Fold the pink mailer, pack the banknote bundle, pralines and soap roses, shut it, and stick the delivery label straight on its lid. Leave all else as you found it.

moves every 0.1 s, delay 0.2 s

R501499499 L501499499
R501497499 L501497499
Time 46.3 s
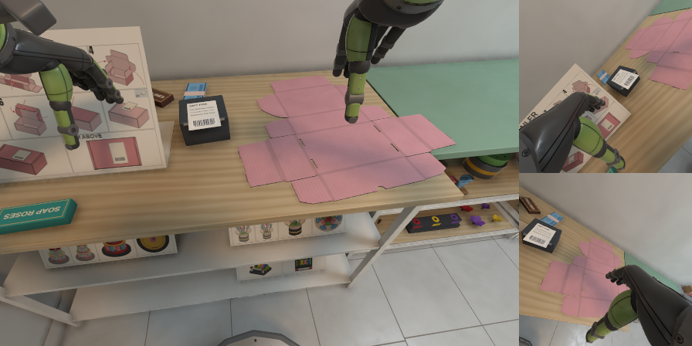C548 R531542327500600500513500599096t515488623i521606624m504606625r487607622l472604602e599501272 L436556330500600499488499401096t515512623i521394624m504394625r487393622l472396602e375545274 E507548

R501492499e500493500 L501492499e500493500
R501485499e501485500 L501485499e500485500
R501479499e500479500 L501478499e500479500
R502475499e500478499 L501474499e501477501
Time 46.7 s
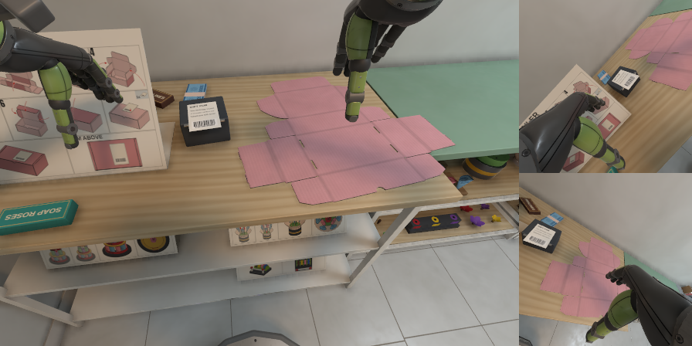C548 R531542327500600500513500599096t515488623i521606624m504606625r487607622l472604602e599502272 L436556330500600499488499401096t515512623i521394624m504394625r487393622l472396602e375546275 E507548

R502473499e500478499 L501473499e501478503
R501475499e500478500 L501475499e501478502
R501478499e500479500 L501477499e500478500
R501479499e500480500 L501479499e500479500
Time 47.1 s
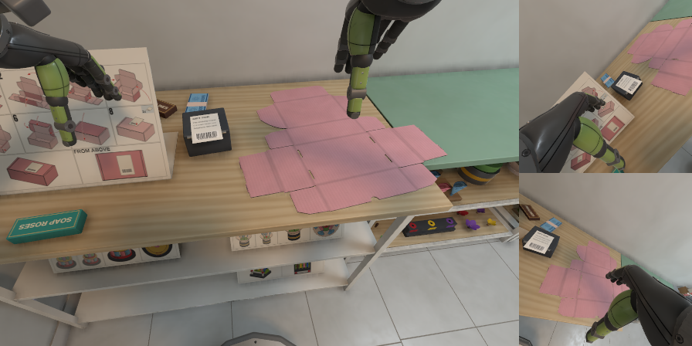C548 R532540327500600500513500599096t515488623i521606624m504606625r487607622l472604602e599502272 L436554330500600499488499401096t515512623i521394624m504394625r487393622l472396602e376546275 E507548

R501479499e500480500 L501479499e500480500
R501480499e500480500 L502479499e500480500
R501480498e500480500 L502479499e500480500
R501480498e500480500 L501479498e500480500
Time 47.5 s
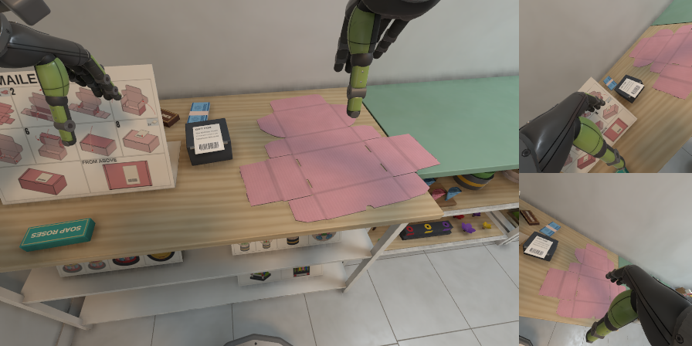C548 R531540327500600500513500599096t515488623i521606624m504606625r487607622l472604602e599502272 L436554330500600499488499401096t515512623i521394624m504394625r487393622l472396602e376546275 E507548

R501479498e500480500 L501479498e500480500
R501480499e500480500 L501480499e500480499
R501484499e501481501 L501483499e499481498
R501491498e501487501 L501490498e498487497
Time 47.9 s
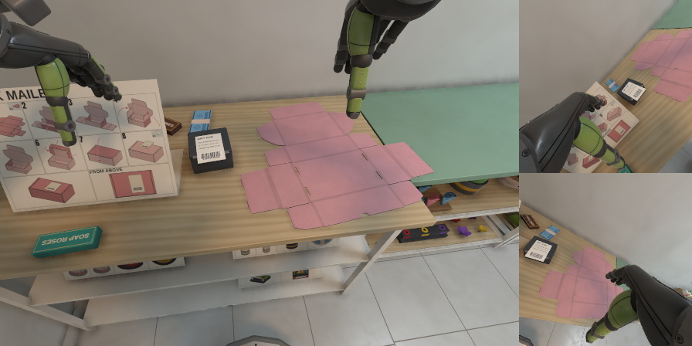C548 R531540327500600500513500599096t515488623i521606624m504606625r487607622l472604602e599502272 L436554330500600499488499401096t515512623i521394624m504394625r487393622l472396602e376546275 E507548

hold
hold
R501498499
hold
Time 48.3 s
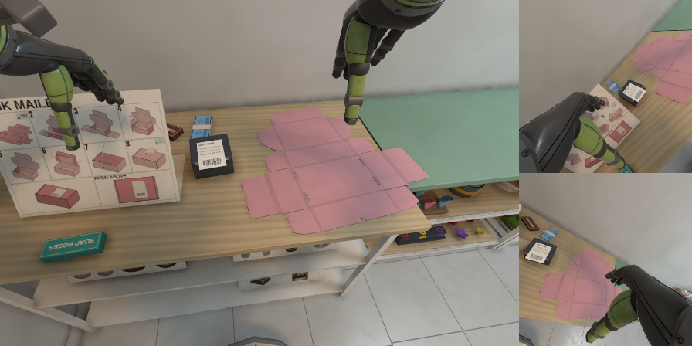C548 R531543327500600499513501599096t515488623i521606624m504606625r487607622l472604602e599501272 L436556330499600499488499401096t515512623i521394624m504394625r487393622l472396602e375545274 E507548

hold
R507510500 L507507502
R513524501 L513517505
R519535503499500501500 L519526508499500500500
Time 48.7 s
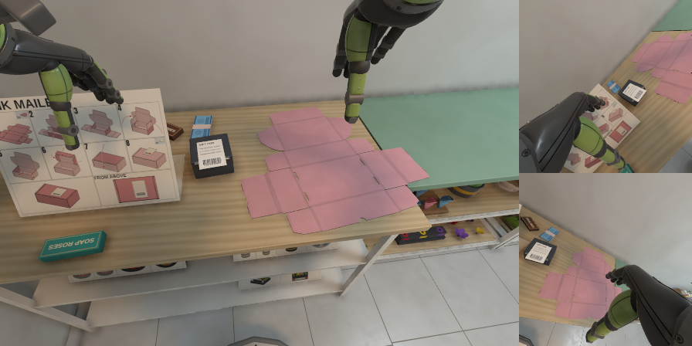C548 R532542327500600500513500599096t515488623i521606624m504606625r487607622l472604602e599501272 L436556330500600499488499401096t515512623i521394624m504394625r487393622l472396602e375545274 E507548

R522541504498500501500 L523531510
R523544504e519522500 L524534510499500500500
R523545504499500500500e518522499 L524534510499500500500
R523544504499500500500e517524499 L523534510499500500500
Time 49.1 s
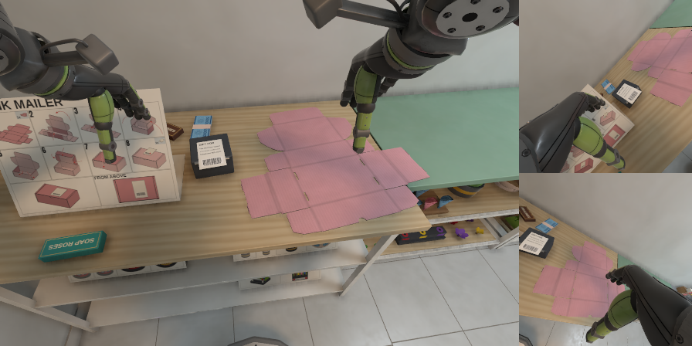C548 R540559329500600498513502599096t515488623i521606624m504606625r487607622l472604602e606509273 L444569334500600498488498401096t515512623i521394624m504394625r487393622l472396602e377548279 E507548

R523545504499500500500e517525498 L523535510499500500500
R523545504499500500500e515525498 L524535510499500500500
R522544504499500501500e514525497 L524534511499500500500
R522544504499500501500 L523534511499500500500
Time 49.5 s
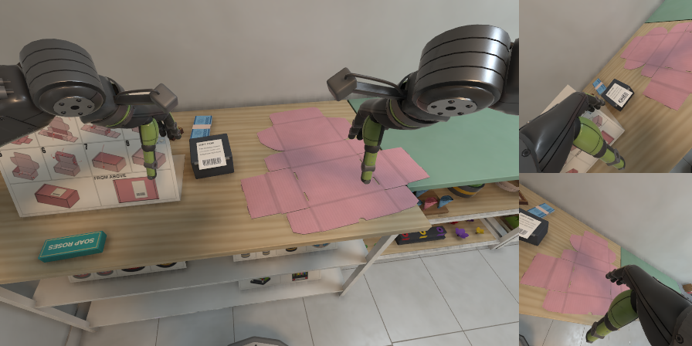C548 R549579331500600496513504599096t515488623i521606624m504606625r487607622l472604602e613519272 L454585339499600496487495401096t515512623i521394624m504394625r487393622l472396602e382553286 E507548

R522543503499500500500 L522533510499500500500
R519537503499500500500 L519527507
R514528502 L514520505500500500500
R507514500 L507511503
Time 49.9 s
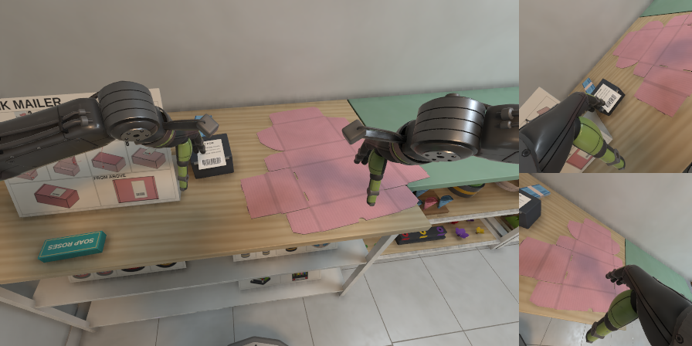C548 R558599332499600493512507599096t515488623i521606624m504606625r487607622l472604602e619530270 L464600343499600493487493401096t515512623i521394624m504394625r487393622l472396602e389559295 E507548

R502504499 L502503500
hold
hold
hold
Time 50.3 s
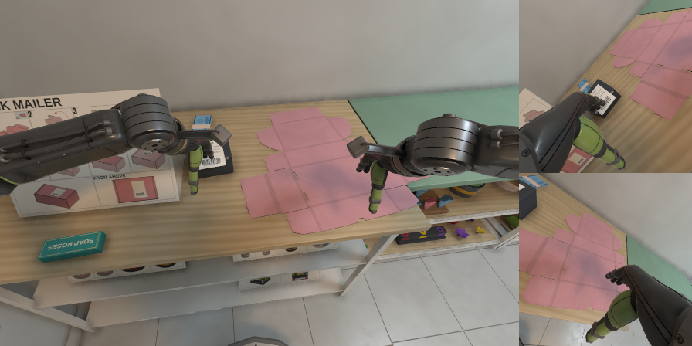C548 R561604333499600493512507599096t515488623i521606624m504606625r487607622l472604602e621535269 L467604345499600493487493401096t515512623i521394624m504394625r487393622l472396602e392562297 E507548

hold
R500498499 L500498499
hold
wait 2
B500498501
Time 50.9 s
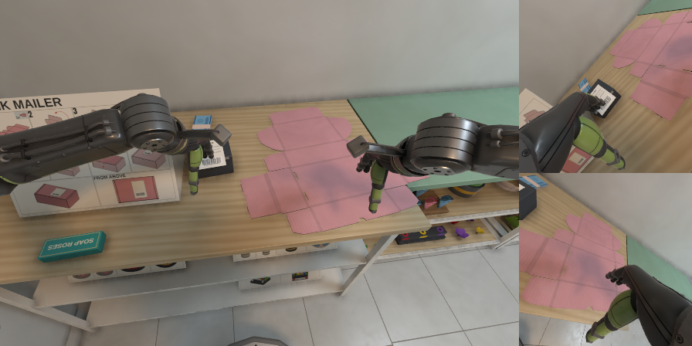C548 R561604333499600493512507599096t515488623i521606624m504606625r487607622l472604602e621535269 L467604345499600493487493401096t515512623i521394624m504394625r487393622l472396602e392562297 E507548

B501491504
B502480509
L503498499 B502470514
B503461518
R504499498 B504453521
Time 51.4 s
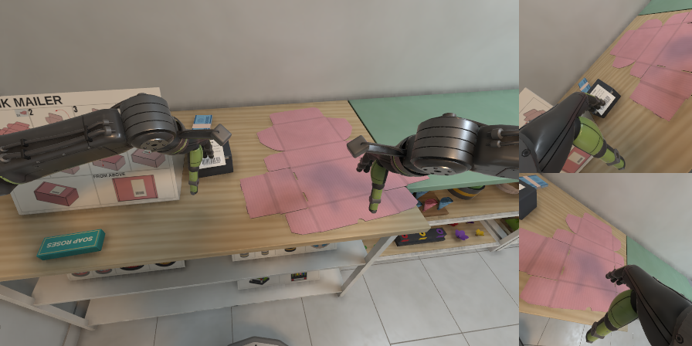C548 R562604333500600493512507599096t515488623i521606624m504606625r487607622l472604602e623535269 L468604345500600493487493401096t515512623i521394624m504394625r487393622l472396602e394562297 E507548

B505446523
B506442526
B506440527
B506439528
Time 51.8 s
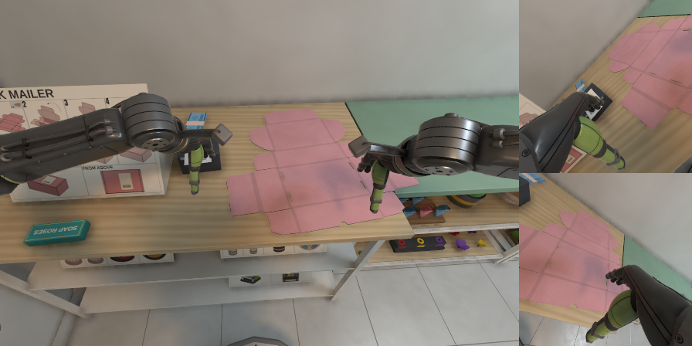C548 R562604333499600493512507599096t515488623i521606624m504606625r487607622l472604602e622535269 L467604345499600494487493401096t515512623i521394624m504394625r487393622l472396602e393562298 E507548

B506439527
B506442526
B505446524
B504452522
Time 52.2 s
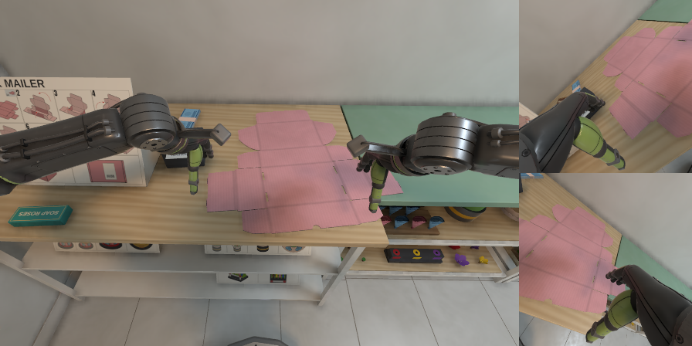C548 R561604333499600493512507599096t515488623i521606624m504606625r487607622l472604602e621535270 L467604345499600493487493401096t515512623i521394624m504394625r487393622l472396602e392562297 E507548

B503459518
B503468514
B502478510
B501489506
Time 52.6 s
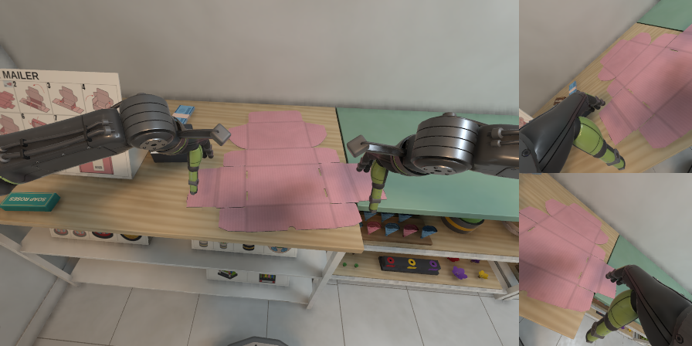C548 R561604333499600493512507599096t515488623i521606624m504606625r487607622l472604602e620535270 L466604345499600493487493401096t515512623i521394624m504394625r487393622l472396602e391562297 E507548

hold
hold
hold
hold
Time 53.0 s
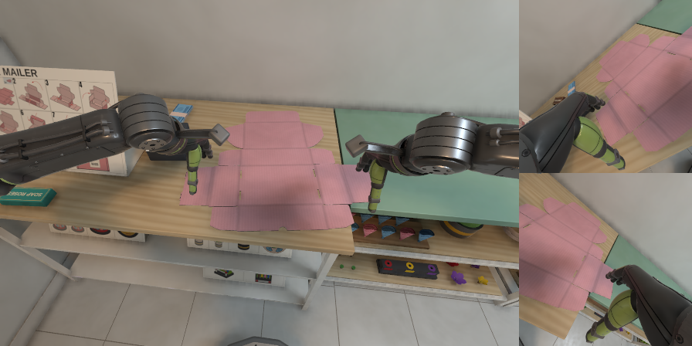C548 R560604333499600493512507599096t515488623i521606624m504606625r487607622l472604602e619535270 L466604345499600493487493401096t515512623i521394624m504394625r487393622l472396602e390562297 E507548

hold
hold
hold
hold
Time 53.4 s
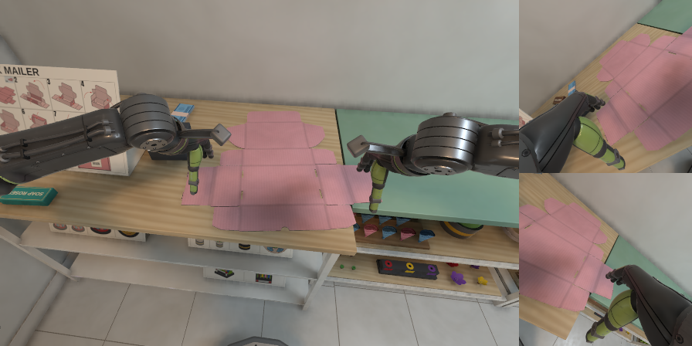C548 R561604333499600493512507599096t515488623i521606624m504606625r487607622l472604602e621535269 L467604345499600493487493401096t515512623i521394624m504394625r487393622l472396602e392562297 E507548

R501506510 L498506507500499500500
R503514523500499500500 L498515517
R505521534500498500500 L498523526500498500500
R506524541500497500500 L497527531500497500500
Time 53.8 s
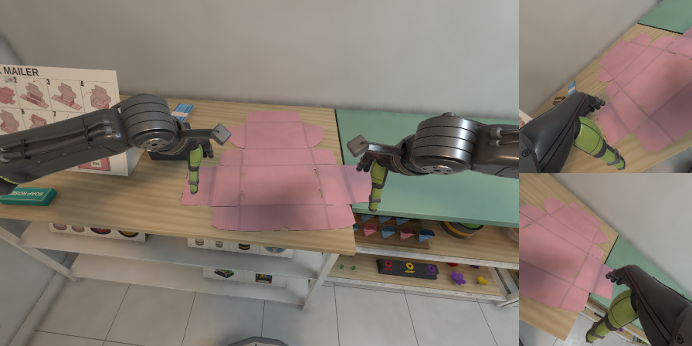C548 R561605335499600494512506599096t515488623i521606624m504606625r487607622l472604602e620535271 L467605346499600494488493401096t515512623i521394624m504394625r487393622l472396602e392563298 E507548

R506526543e483513524 L497529532500497499500
R506526543501498500500e480513525 L496529533501497499500
R506526542501498500500e478516525 L496528532501497500500
R506526541501498500500e477520524 L497528529500497500500
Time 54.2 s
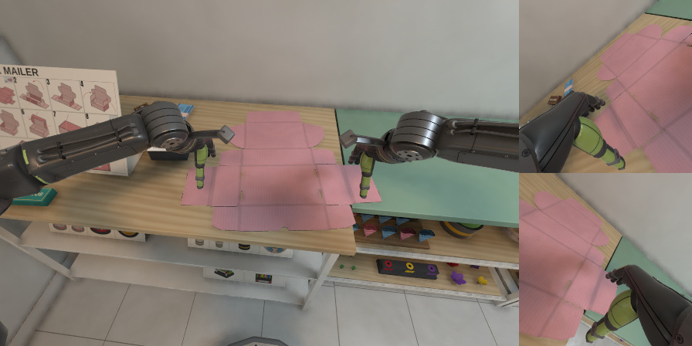C548 R564616351499600492509508599096t515488623i521606624m504606625r487607622l472604602e615541279 L466617358499600492491492401096t515512623i521394624m504394625r487393622l472396602e396568300 E507548

R505524535501498500500e478520521 L498523522
R504522527e481518516 L499519513501499500500
R502519515501499500500e486514512 L500517506
R500517506 L500516502
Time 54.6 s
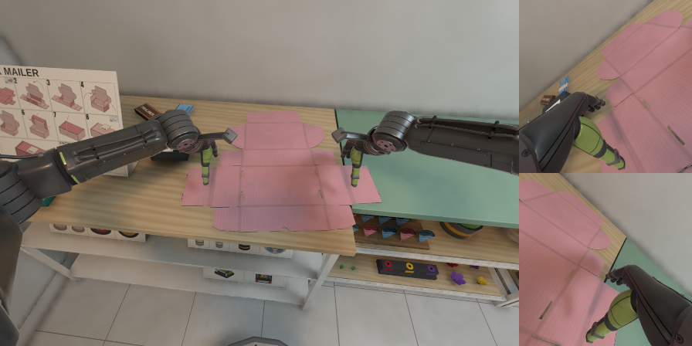C548 R567628369500600492506508600096t515488623i521606624m504606625r487607622l472604602e605549289 L464630371500600492495492400096t515512623i521394624m504394625r487393622l472396602e402572303 E507548

R499516501 L501515499
R499517496 L501515496
R497511487501501500500 L499509490
R494505475 L495504481500501500500
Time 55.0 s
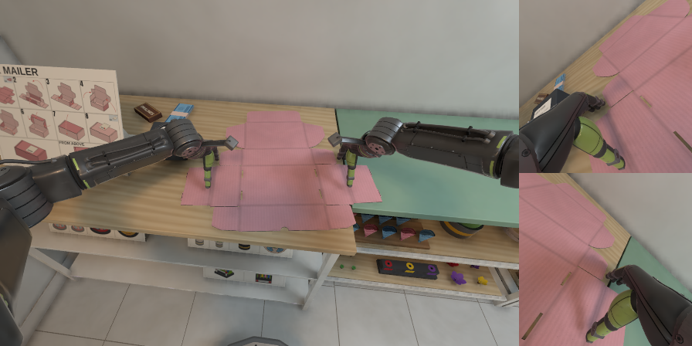C548 R567636373500600492505508600096t515488623i521606624m504606625r487607622l472604602e601553292 L464637373500600493495493400096t515512623i521394624m504394625r487393622l472396602e404576303 E507548

R491504467499501500500 L492503475
R490503462498501500500m501494502 L491503472498501500500m500505502e483496488
R490503460498502500500m501493502 L490503471498501500500m500506502
R490503460i500498501m501493502e511499490 L489503470498501500500m500508502
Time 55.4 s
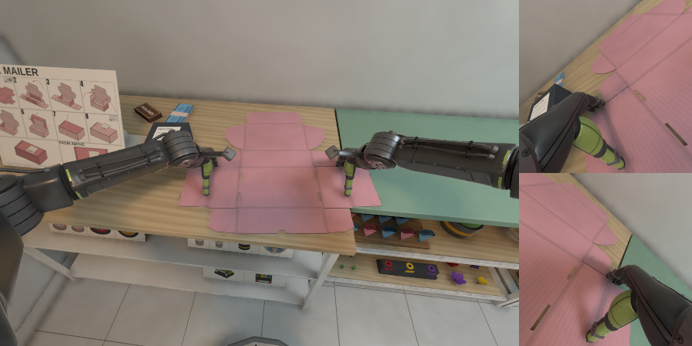C548 R565638366500600495506505600096t515488623i521607624m504611624r487607622l472604602e605554289 L463638367500600495494495400096t515512623i521394624m504389624r487393622l472396602e400577300 E507548

R490503461497501500500i500498501m500492502e509497492 L489503471498501501500
R490503463497501500500i500498501 L489503473498502501500i500502501m499508502
R490504464497502500500m500492502 L490503474m499507501
R490504464 L490503474497501500500
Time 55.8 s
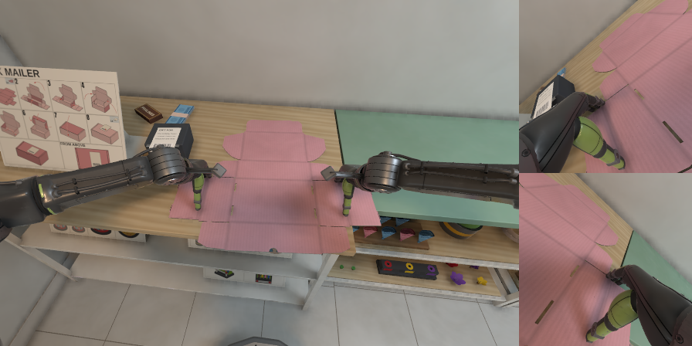C548 R560638351500600495508505600096t515488623i521606624m504609625r487607622l472604602e611553284 L459639356500600495492495400096t515512623i521393624m504392625r487393622l472396602e392575294 E507548

R490504465497501501500i501498501m500491501 L490503475497501500500m500508501
R491504465497502501500e503503496 L490503476497501500500
R492504469 L491503479497501500500
R493504475497501500500m500492501 L492503482498501501500
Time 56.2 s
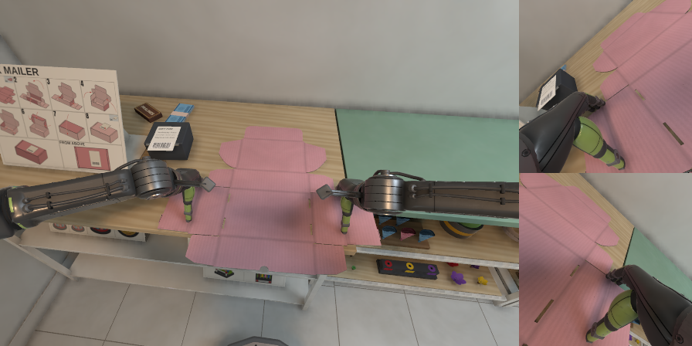C548 R556637337499600496510504599096t515488623i521606624m504608625r487607622l472604602e614554281 L455638346500600495490495401096t515512623i521394624m504393625r487393622l472396602e386574287 E507548

R496504484 L495504488498501501500
Ri500501500
Rm501494502 Lm499505502
hold
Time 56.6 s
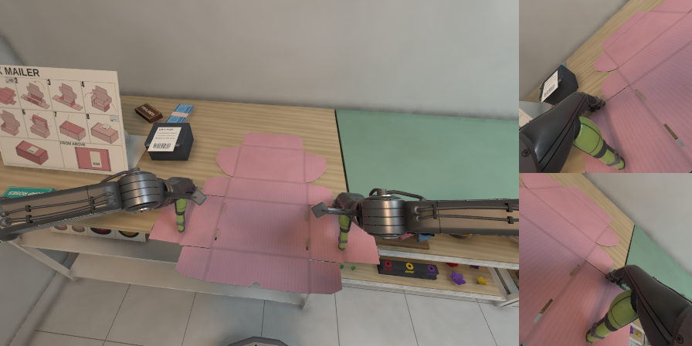C548 R553638328499600496512504599096t515488623i521605625m504605625r487607622l472604602e615556280 L452639340499600496488496401096t515512623i521395624m504394625r487393622l472396602e383572283 E507548

R500504495m501495502 L499503496i499500500
R500504493m500495502 L499504493
R499504492 L498504491m500505501
Ri499500500 L498504492
R500504494i499499500
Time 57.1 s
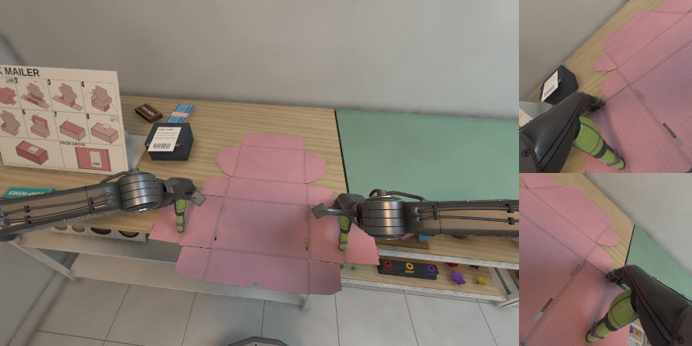C548 R553638328499600496512504599096t515488623i522606624m504607625r487607622l472604602e615556280 L452638340499600496487496401096t515512623i521394624m504393625r487393622l472396602e382572283 E507548

Li500501500m500507501
Rm501492501
R500503497t500505502i500492502m500489501r500494500l500496502 L499501496
R502495503t500512501i500483501m500485500r500488500l500491505 L500490495499500500500
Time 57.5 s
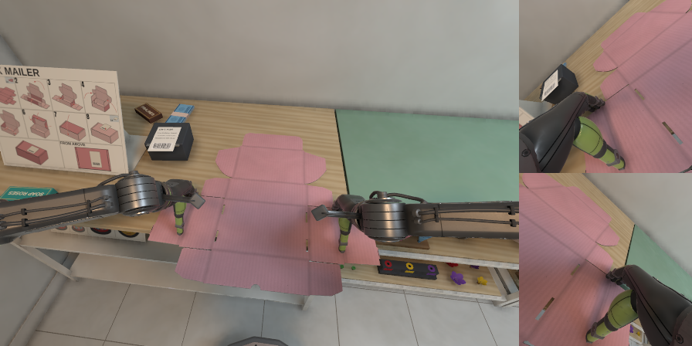C548 R553638327499600496512504599096t515488623i521606624m504608625r487607622l472604602e615556280 L452639339499600496487496401096t515512623i521394624m504392625r487393622l472396602e382572282 E507548

R503485511496500501500i500484501m500487500r500488500l500492504 L503479494501501500500i501501501
R504475523496500501500t500512500i500488500m500489500r500488500l500494503e496479505 L516479484503505499500i501500500m500499500e498496500
R505470533496500500500i500489500m500488500r500488500l501492503 L530488472504510499500m500496499e503502505
R504473539i500494500m500488500r500488500l501492503 L537496465505513499500m500495499
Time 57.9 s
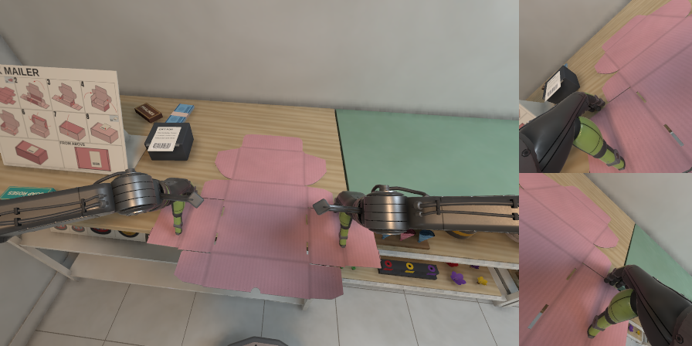C548 R553635329499600493512507599082t515496624i521591625m504595625r488596622l472597606e616554279 L453634337499600496487496401096t515512623i521395624m504399626r487393622l472396602e381571281 E507548

R502477543499500500500t500503498i500495500m500495500r500495500l501490502 L538499464505514499500
R502479545499500500500t500505500i501500500m500499500r500496500 L536501465504513499500
R502480545t500511500i500492499m500497499l500495500e480491517 L533502470503511499500
R502481545499500500500t500504500i500499500m500497500 L525505478503508499500
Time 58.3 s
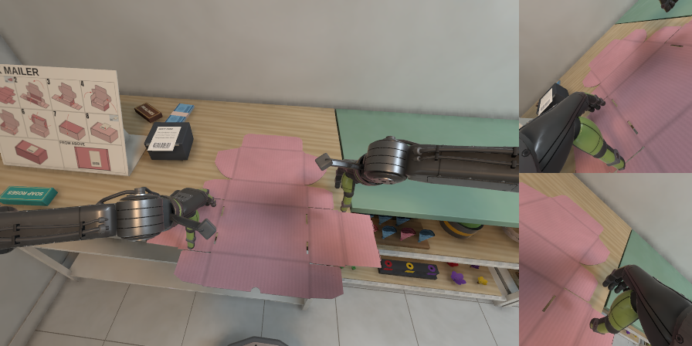C548 R555624346499599489512511599063t515505624i521582625m504583625r488583622l473587610e611546284 L467631324501600503470503405096t515512623i522395624m504394625r487393622l472396602e384574284 E507548

R502481545t500504500 L517509486503506499500
R501481544t501513499i500495500m500496500 L511512492502504499500
R501482542500500500500t500501500i500501500m500499500 L508513496503503498500
R502485536 L503510497506502497500
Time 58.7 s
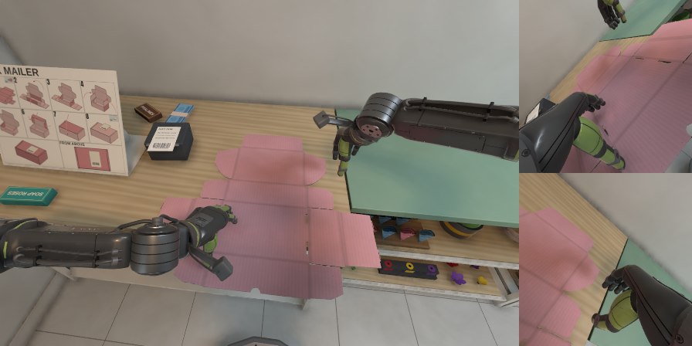C548 R556616366499599487512514598054t515512624i521579625m504581625r488581622l473582610e602543291 L478634314503600508457508410096t515512623i522395624m504394625r487393622l472396602e389581287 E507548

R502488528m500502500 L500505497509501495500
R501492515 L499503496510500494500
L498503496510499495500
L498503497510499495500
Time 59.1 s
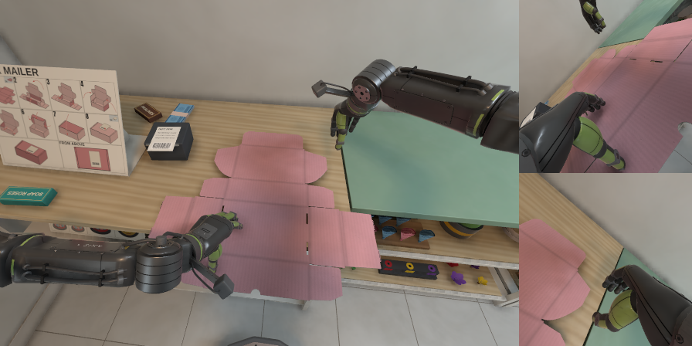C548 R556610382499599486512514598051t515514624i521580625m504580625r488581622l473582610e591545298 L480638313508598516455518412096t515513623i522395624m504394625r487393622l472396602e389585283 E507548

L499504497511500495500
L499504497511500495500e496505489
Re498498501 L499504498510500495500
L499502499506500497500t501499500
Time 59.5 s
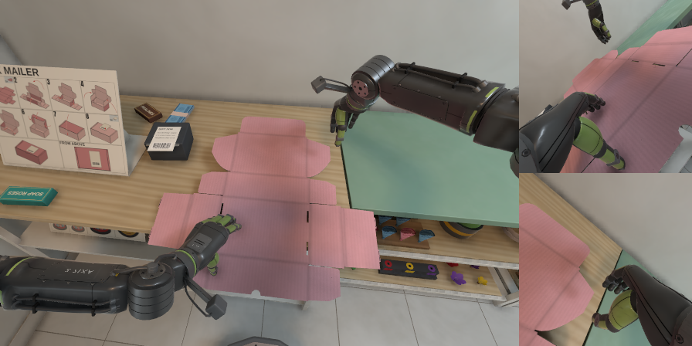C548 R556609383499599486512514598053t515513624i521580625m504581625r488581622l473582610e590545299 L480639313515594531457534416096t515513623i522395624m504394625r487393622l472396602e386588277 E507548

hold
hold
hold
hold
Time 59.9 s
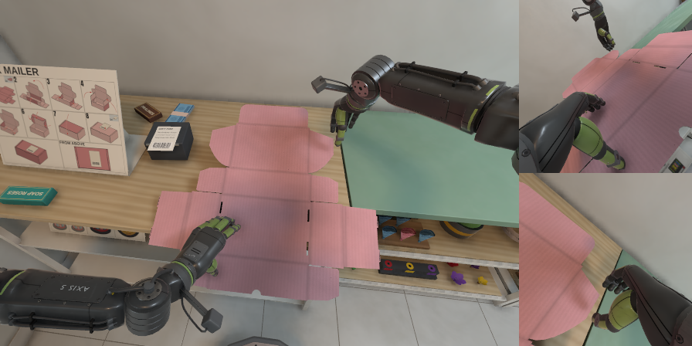C548 R557609383499599486512514598053t515513624i521580625m504581625r488581622l473582610e590544299 L480640313520590539459543420096t515512623i522395624m504394625r487393622l472396602e385589274 E507548

hold
L501500499
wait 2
Lt500498500
hold
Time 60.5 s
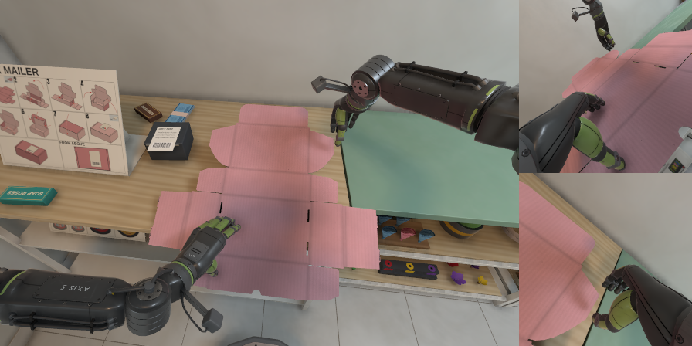C548 R556609383499599487512514598053t515513624i521580625m504581625r488581622l473582610e590544299 L480640313520590539459543420096t515513622i522395624m504394625r487393622l472396602e385589274 E507548

Lt501497500
Lt501497501
Lt501497501
Lt501497501
hold
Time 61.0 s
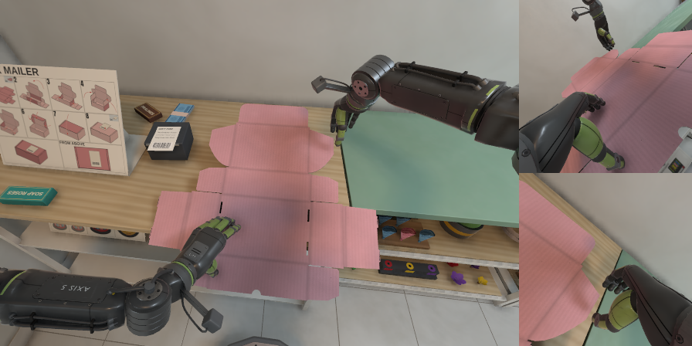C548 R557609383499599487512514598053t515513624i521580625m504581625r488581622l473582610e590544299 L480640313520590539459543420096t515511622i522395624m504394625r487393622l472396602e385589274 E507548

hold
Lt500498500
R500500499499500501500
R496506501493500501500
R491513503487500501500
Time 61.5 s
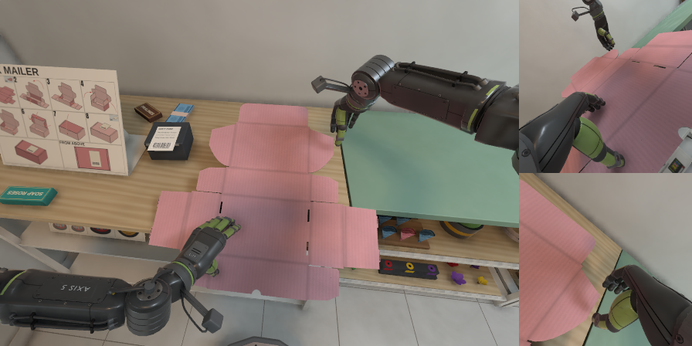C548 R557609383499599487512514598053t515513624i521580625m504581625r488581622l473582610e590544299 L480640313520590539459543420096t516509623i522395624m504394625r487393622l472396602e385589274 E507548

R485514500486499502500
R483510497489499502500 L500499500t500497501i499502501m500502500r500503500l500502501
R484506494493500501500 L500493495499500500500
R486504493495500500500 L498487489498501501500t499492503i500507501m500505500r500504500l500503502
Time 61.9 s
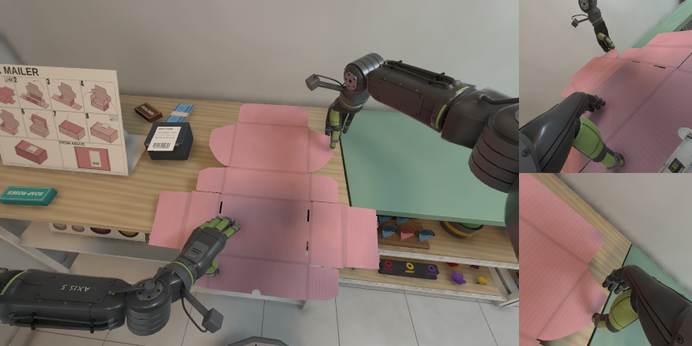C548 R553614384497596471511529595053t515513624i521580625m504581625r488581622l473582610e580549303 L480640313520590539459543420096t516509623i522395624m504394625r487393622l472396602e385589274 E507548

R492501495497500500500 L492485492497502502500t499494502i500507501m500505500r500505500l500506503
L485486501495504502500t499497500i500506500m500505500r500505500
R500499498 L475486513492507502500m500505500r500505500l500502501
L466487522490508502500t500493501i500504501m500503501l500501500
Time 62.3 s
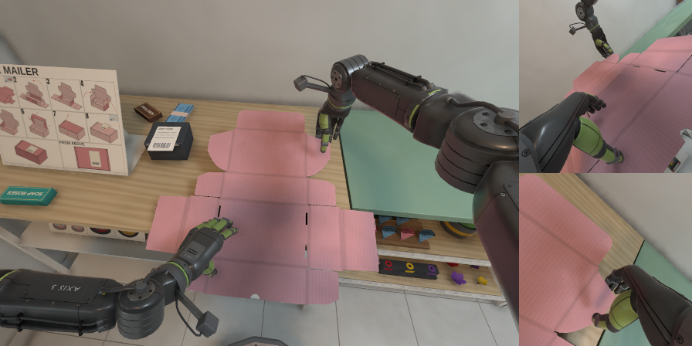C548 R547616381496593463510537592053t515513624i521581625m504581625r488581622l473582610e572552305 L478636310519592536457540419088t515503625i521401625m504399625r488398622l472399604e383586273 E507548

L463487526490508502500t500501500i500501500m500503500r500502500
L465488526491508502500t500501500
L469489526492507502500i500499499
L474492526493506503500i500499500
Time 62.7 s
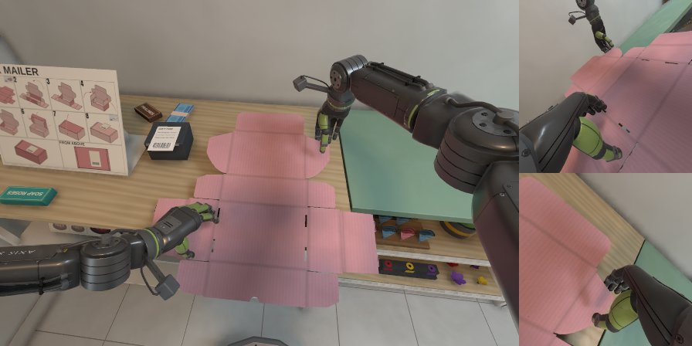C548 R547616381496593463511537592053t515513624i521581625m504581625r488581622l473582610e572552305 L465632318518596521447527420080t515499625i521405626m504403626r488403622l472403606e374566267 E507548

L477494526493505503500
L477496526493505504500e501490509
L477499526494506504500
L482505520495505505500
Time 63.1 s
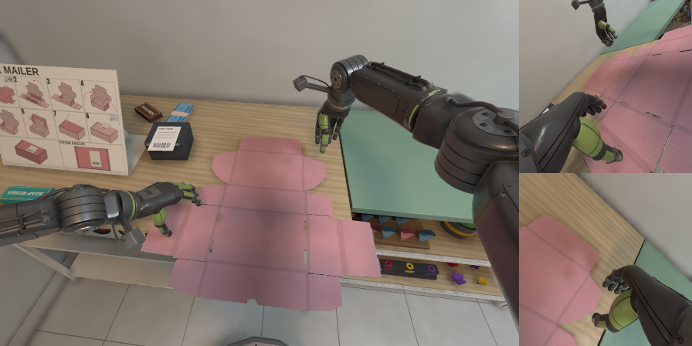C548 R547616381496593463511537592053t515513624i521581625m504581625r488581622l473582610e573552305 L452629330516598508439517422083t515502625i521404625m504404625r488403622l472403606e372558265 E507548

L492516509496503505500
L500521501498501505500
L502521498499500505500
R501496496 L503518498500499504500
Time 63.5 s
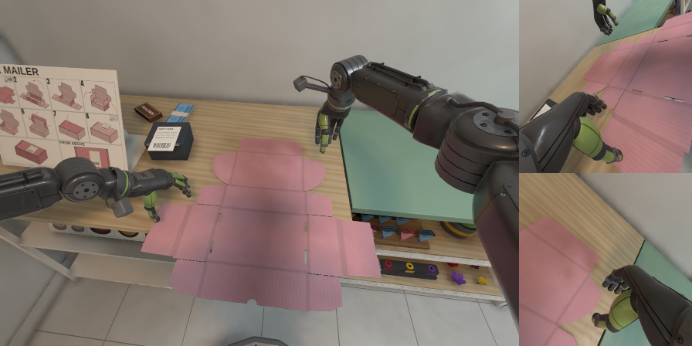C548 R547616381496593463511537592053t515513624i521581625m504581625r488581622l473582610e573552305 L444632338510600500434506425083t515502625i521404626m504404625r488403622l472403606e374557270 E507548

R500490491 L503517498500499504500
R500485486 L501516497500500504500
R500484485500499500500 L499515497500500502500t502496501
R498483484500496500500e517484494 Lt503494501
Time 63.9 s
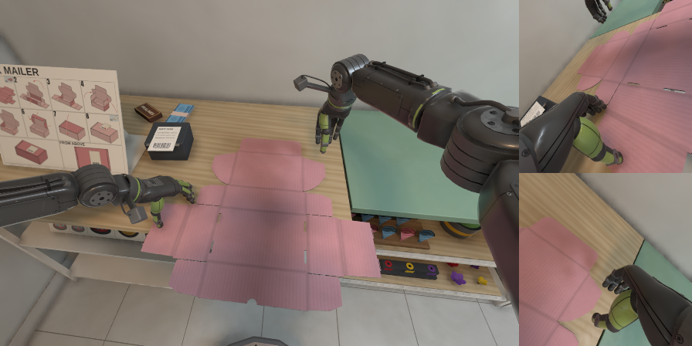C548 R546614380496593463510537592053t515513624i521581625m504581625r488581622l473582610e575550304 L445638339503600499434501425087t514506624i521404626m504404625r488403622l472403606e376560275 E507548

R498479482500493500500 L496513496t503492502
R499475478501490500500t500495500i500505500m500505500r500505500l500504500 Lt503491502m500499501
R500474474501487500500 Lt504490502i500499500
R500474470501486500500r500504500l500504500
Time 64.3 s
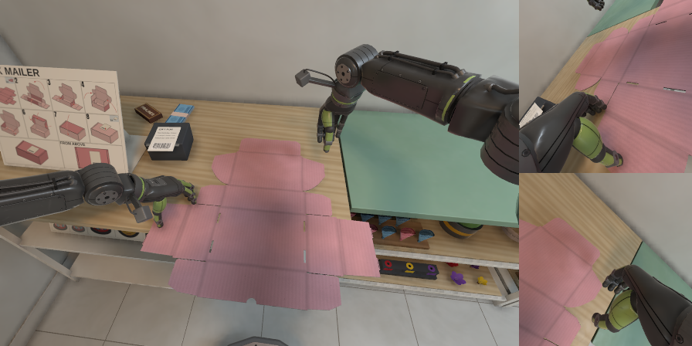C548 R546607373498593464505536593053t515513624i521581625m504581625r488581622l473582610e583544302 L445639340501600499433499425088t513507623i521405626m504405625r488403622l472403606e376560277 E507548

R500475466501485500500 Lt504489502
R500477462501484500500t500494500i500505500m500505500r500505500l500504499e528486480 Lt504488502
R500480459501484501500t500495500l500505498e528487478 Lt504487502
R500484458501484501500 Lt505486502i501499499
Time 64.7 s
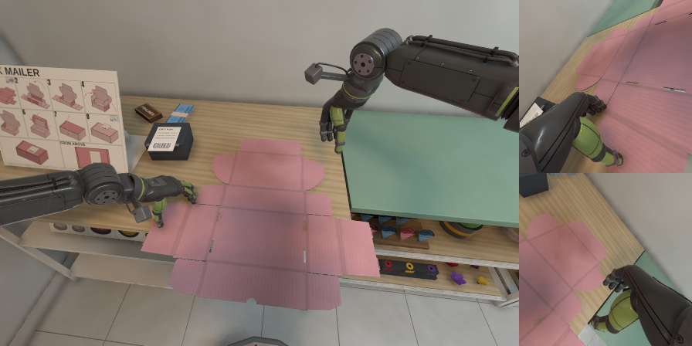C548 R546596361505594466486534593062t515508624i521585625m504585625r488586622l473588610e595537295 L445639340501600499433499425088t514507624i521404626m504404625r488403622l472403606e376560277 E507548

R500488457501484501500 Lt505486502
R500493456502484501500t500495500i500505500m500505500r500505500l500503499 Lt505485502
R500498455502483501500 Lt505485502m499500501
R501502455503483502500t500493500i500507500m500507500r500507500l500504499e524503474 Lt506484502
